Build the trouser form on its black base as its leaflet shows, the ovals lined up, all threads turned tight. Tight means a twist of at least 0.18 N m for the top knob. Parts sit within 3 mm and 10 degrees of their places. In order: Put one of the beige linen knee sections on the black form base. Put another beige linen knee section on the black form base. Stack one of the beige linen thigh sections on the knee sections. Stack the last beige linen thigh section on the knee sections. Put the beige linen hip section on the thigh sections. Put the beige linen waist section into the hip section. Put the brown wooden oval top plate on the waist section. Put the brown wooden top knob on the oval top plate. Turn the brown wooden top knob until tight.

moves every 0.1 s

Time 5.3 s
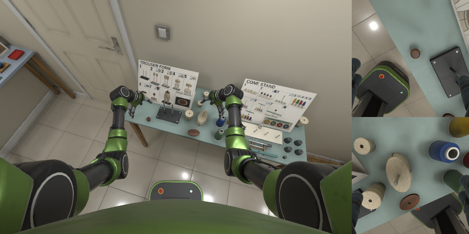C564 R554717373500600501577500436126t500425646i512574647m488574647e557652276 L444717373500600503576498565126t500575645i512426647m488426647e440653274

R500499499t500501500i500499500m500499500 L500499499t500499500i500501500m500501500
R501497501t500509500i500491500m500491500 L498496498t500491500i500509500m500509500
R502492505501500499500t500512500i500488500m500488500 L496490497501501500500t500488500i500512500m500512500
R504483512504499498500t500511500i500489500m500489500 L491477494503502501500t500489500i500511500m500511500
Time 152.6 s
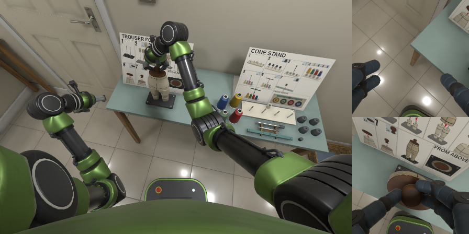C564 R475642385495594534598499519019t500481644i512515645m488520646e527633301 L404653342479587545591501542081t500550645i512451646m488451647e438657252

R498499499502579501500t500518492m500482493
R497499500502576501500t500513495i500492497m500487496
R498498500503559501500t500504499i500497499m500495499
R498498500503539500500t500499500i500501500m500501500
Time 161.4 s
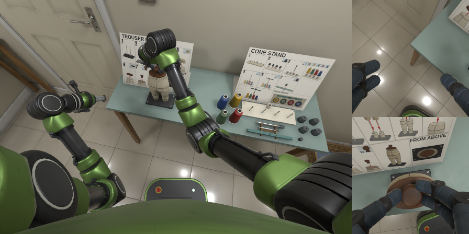C564 R475642385511594533596499472019t500482644i512515645m488520646e523634297 L404654342479587545591501542081t500550645i512451646m488451647e438657252

R499498498501514501500i500490497
R500498499501518501500
R500498499501518500500
R500498499501515500500
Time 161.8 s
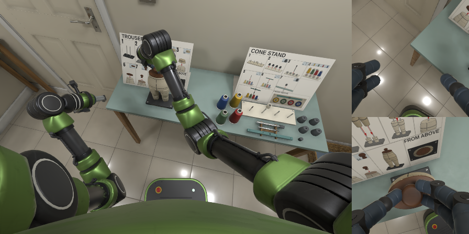C564 R475642385515594532590500457019t500482644i512515645m488520646e521634296 L404654342479587545591501542081t500550645i512451646m488451647e438657252

R500498499501510500500
hold
hold
Rt500517493i500489495m500483493
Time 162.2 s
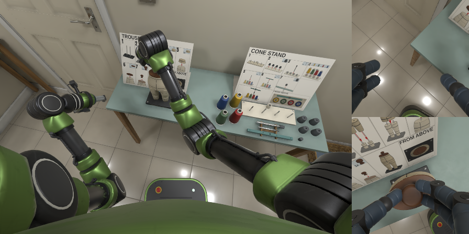C564 R475642385518593531586500449019t500482644i512515645m488520646e520634296 L404654342479587545591501542081t500550645i512451646m488451647e438657252

Rt500519491i500487494m500481492
Rt500521490i500485493m500479491
Rt500520491i500487494m500480492
Rt500515494i500491496m500484494
R501498499500501500500
R501498499500505500500t500516494i500489496m500483494
R501498499500511500500t500518492i500487494m500480492
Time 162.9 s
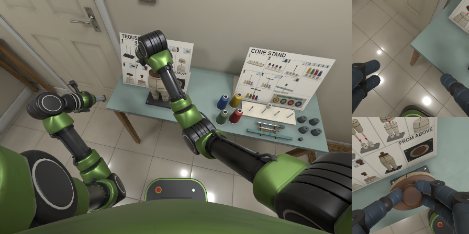C564 R475642385519593531585500448018t500482644i512515645m488520646e520634296 L404654342479587545591501542081t500550645i512451646m488451647e438657252

R500499499500518500500t500517493i500488495m500481493
R500499499500524500500t500516494i500489496m500482494
R499498499500524500500t500518492i500487494m500480492
R500498499501520500500t500521491i500485494m500478491
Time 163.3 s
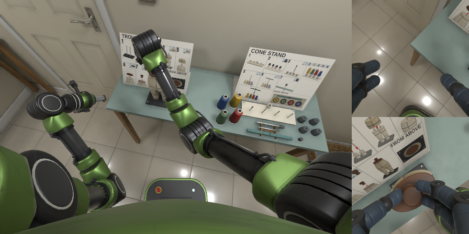C564 R475642385525594525572499430018t500482644i512515645m488520646e517632296 L404654342479587545591501542081t500550645i512451646m488451647e438657252

R500498499501513500500t500522490i500484493
hold
R501498499t500519492i500486494m500479492
Rt500520491i500485494m500478491
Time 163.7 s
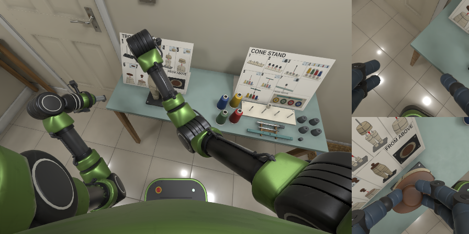C564 R475642385528593523564500423018t500482644i512515645m488520646e515631297 L404654342479587545591501542081t500550645i512451646m488451647e438657252

Rt500522490i500484493m500477490
hold
Rt500517493i500488495m500483493
R501499499t500506498i500496498m500494498
R501499499500499500500t500499500i500501500m500501500
R501500498500490500500t500498500i500502500m500502500
R502500498500477500500t500497500i500503500m500503500
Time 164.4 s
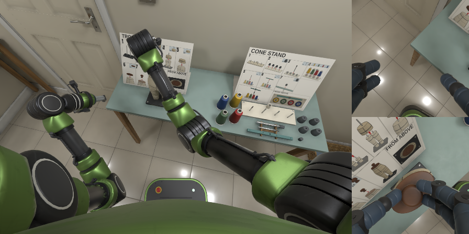C564 R475642385527593523565500424022t500480645i512517645m488522646e515631297 L404654342479587545591501542081t500550645i512451646m488451647e438657252

R503500497500458500500t500497500i500503500m500503500
R504500497500441500500t500497500i500503500
R505499498500430501500m500501500
R504499498500424501500i500501500
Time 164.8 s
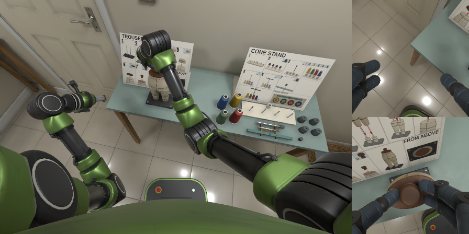C564 R475642385513593533595498469029t500477645i512520645m488524646e523635297 L404654342479587545591500542081t500550645i512451646m488451647e438657252

R504498499500422502500
R503498500500423502500t500498501i500499501m500497500
R503498500499434502500i500498501m500489500
R502497500499449502500i500497501
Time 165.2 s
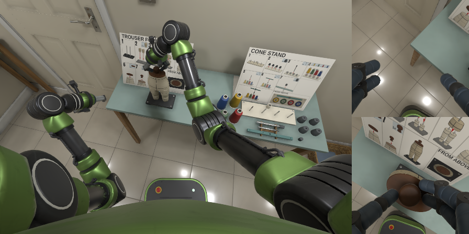C564 R475642385484593532588498548029t500475645i512520646m488521646e529630305 L404654342479587545591501542081t500550645i512451646m488451647e438657252

R502498499499468502500i500496500m500496500
R501498498499483501500i500496500m500502500
Ri500496500
Rt500507498i500497499m500494498
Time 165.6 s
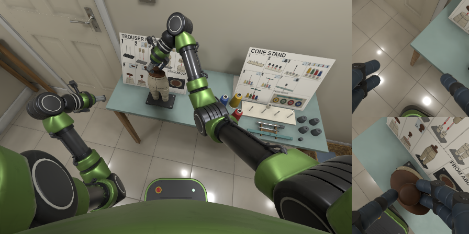C564 R475642384475593525571500570026t500474646i512516646m488519647e529626309 L404653342479587545591501542081t500550645i512451646m488451647e438657252

R501499499t500515495i500492496m500486496
Rt500521492i500487494m500481493
R501499499500501500500i500487495
R501499499500507500500m500482493
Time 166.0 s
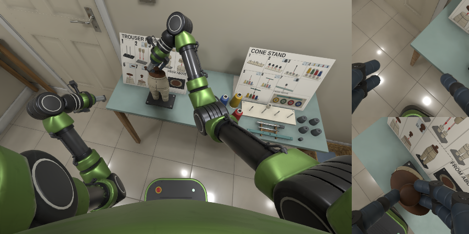C564 R475642384475594525571500571019t500479644i512513645m488517646e529626309 L404654342479587545591501542081t500550645i512451646m488451647e438657252

R500499498500515500500
R500499498500526500500m500481493
R499499498501533501500t500516494i500490496m500483494
R499499498501532501500t500518493i500488495m500482493
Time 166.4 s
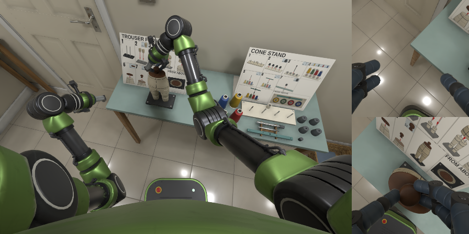C564 R475642385482594530585500553019t500479644i512513645m488517646e529629306 L404654342479587545591501542081t500550645i512451646m488451647e438657252

R500499498501527501500
R500499498500522501500m500481493
R500499498500519501500t500515495i500490496m500483494
R500498498500517500500t500511496i500493497m500486495
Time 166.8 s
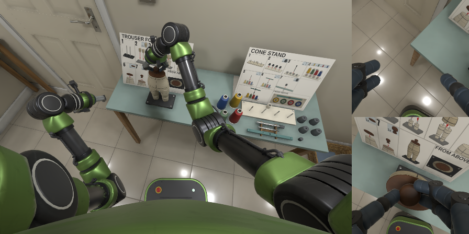C564 R475642385490594534596500528019t500479644i512513645m488517646e528633302 L404654342479587545591501542081t500550645i512451646m488451647e438657252

R500499499501517500500t500514495i500491496m500484494
R500499499501517500500t500516494i500490496m500483493
R499499499501517500500t500518493i500488495m500481492
R500499498500517501500
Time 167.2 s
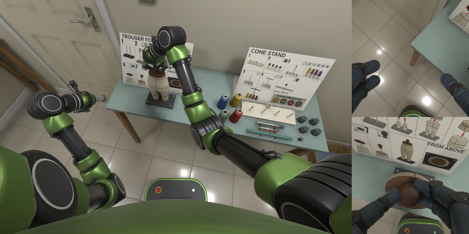C564 R475642385497593535600500510019t500479644i512513645m488517646e527634300 L404654342479587545591501542081t500550645i512451646m488451647e438657252

R500499499500517501500
R499498499500517501500
R499498499501519500500
R499499499501528500500
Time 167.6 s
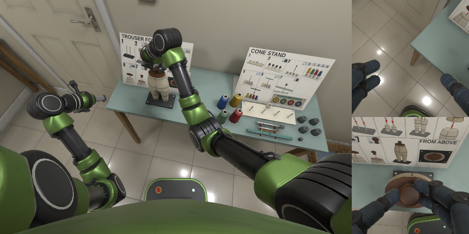C564 R475642385503594535600500490019t500479644i512513645m488517646e525635298 L404654342479587545591501542081t500550645i512451646m488451647e438657252

R499499499501538500500
R498499500500546500500
R498499500501549500500t500513496i500491497m500485495
R498498501501547500500t500505499i500497499m500495499
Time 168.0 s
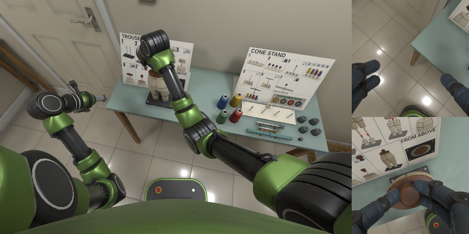C564 R475642385519594529586499448019t500479644i512513645m488517646e520633296 L404653342479587545591501542081t500550645i512451646m488451647e438657252

R499498500502539500500t500499500i500501500m500501500
R500499500501517500500t500498500i500502500m500502500
R501499499501492500500t500496500i500503500m500502500
R503500497500464500500t500496500i500503500m500502499
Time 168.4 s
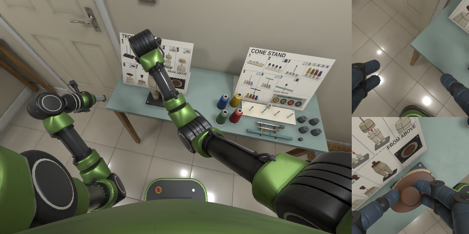C564 R475642385526593524569499428025t500477644i512516646m488520647e516631297 L404654342479587545591501542081t500550645i512451646m488451647e438657252

R504500497500442500500t500499500
R505499498500429501500t500502499i500502499
R504498499500423501500t500501500i500506500m500504500
R504498500500421502500t500499501i500506501
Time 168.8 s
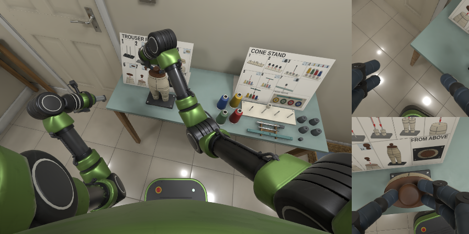C564 R475643385506594535599498487028t500476644i512519645m488522646e524634298 L404653342479587545591501542081t500550645i512451646m488451647e438657252

R503498500500422502500t500497501i500498501m500496500
R503497500500432503500i500493501m500489500
R502497499500448503500t500502500i500499500m500498500
R502497499499473502500t500511498i500495498m500496498
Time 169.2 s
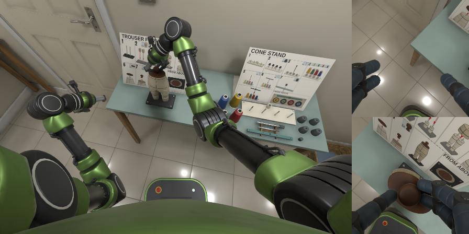C564 R475642385480593529581499559027t500474645i512518647m488518647e529629306 L404654342479587545591501542081t500550645i512451646m488451647e438657252

R501498498499497501500t500518495i500491496m500491496
R500499498500519500500t500521492i500486494m500486494
R499499498500533500500t500514495i500490497m500487496
R499499498500542500500t500515494i500489496m500485495
